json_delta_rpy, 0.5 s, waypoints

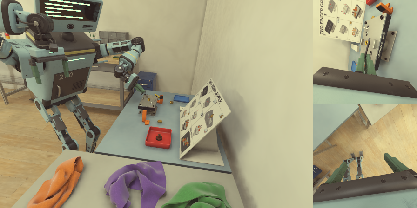R 407 -288 293, 0 0 -100, 0 -100 0, 110. L 561 179 119, 86 11 -50, -48 -15 -86, 4. Base. Camera 1117 -662 531, -42 79 -45, 87 50 7

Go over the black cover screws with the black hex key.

{"right": {"position": {"x": 0.5, "y": 0.3, "z": -0.1}}, "left": {"position": {"x": -0.3, "y": -0.2, "z": 13.1}, "rotation": {"roll": -0.6, "pitch": 0.5, "yaw": 0.1}, "grip": 0.00}, "base": {"forward": 0.1, "left": 0.1, "turn_left": 0.0}}
